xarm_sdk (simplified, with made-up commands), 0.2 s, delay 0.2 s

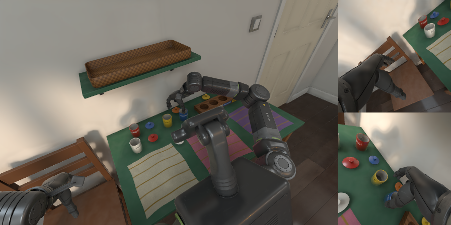R 628 -114 861, 0 0 -100, 92 40 0, 80, tips 15 -1 124, 24 94 125, 6 94 125, -10 40 66, -21 39 60. L 384 412 923, 0 0 -100, -100 0 0, 96, tips 15 12 123, 21 -106 124, 4 -106 125, -13 -107 122, -28 -104 102. Base. Camera 46 190 1416, 69 -30 -66, -48 -87 -10
right.set_servo_cartesian([628.4, -114.1, 861.1, 179.8, 0.1, 113.7])
right.set_gripper_position(709)
right.move_thumb(14.5, -0.9, 124.4)
right.move_index(23.9, 94.1, 125.4)
right.move_middle(6.3, 94.3, 125.4)
right.move_ring(-9.8, 39.9, 65.9)
right.move_little(-21.1, 38.9, 59.7)
left.set_servo_cartesian([384.0, 412.0, 922.9, 180.0, -0.1, -89.9])
left.set_gripper_position(850)
left.move_thumb(15.1, 12.0, 123.1)
left.move_index(21.1, -105.7, 124.2)
left.move_middle(4.0, -106.2, 125.3)
left.move_ring(-12.5, -106.9, 121.5)
left.move_little(-28.1, -104.4, 102.2)
base.move(0.0, 0.0, 0.0)

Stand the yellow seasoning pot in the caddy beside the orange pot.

right.set_servo_cartesian([640.7, -60.1, 849.1, 179.9, 0.2, 115.1])
right.set_gripper_position(710)
right.move_thumb(14.6, 0.0, 124.4)
right.move_index(23.9, 93.9, 125.3)
right.move_middle(6.3, 94.1, 125.4)
right.move_ring(-9.9, 39.9, 65.7)
right.move_little(-20.8, 38.8, 59.8)
left.set_servo_cartesian([383.9, 412.2, 923.0, 180.0, -0.1, -89.9])
base.move(0.1, 0.0, 0.0)
